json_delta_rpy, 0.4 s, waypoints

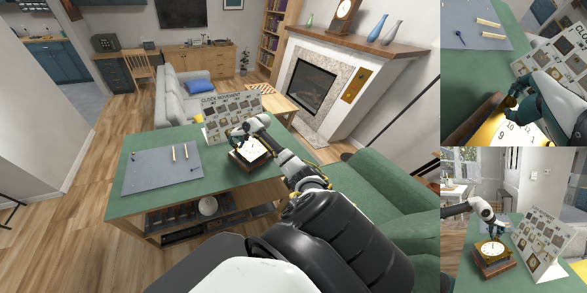R 483 -468 99, 0 -1 -100, 94 34 -1, 29, tips 15 25 124, 24 69 126, 7 69 125, -10 41 66, -22 39 60. Base. Head -35 46. Camera 57 -53 698, 57 -40 -72, -58 -81 0

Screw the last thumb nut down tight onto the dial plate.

{"arm": {"position": {"x": 0.1, "y": -1.3, "z": 0.3}, "rotation": {"roll": 0.5, "pitch": -0.1, "yaw": 39.8}, "grip": 0.31, "thumb": {"thumb_x": 0.1, "thumb_y": 0.1, "thumb_z": 0.0}, "index": {"index_x": 0.0, "index_y": -0.1, "index_z": 0.0}, "middle": {"middle_x": 0.0, "middle_y": -0.1, "middle_z": 0.0}, "ring": {"ring_x": 0.0, "ring_y": 0.1, "ring_z": -0.2}, "little": {"little_x": 0.6, "little_y": -0.5, "little_z": 0.4}}}
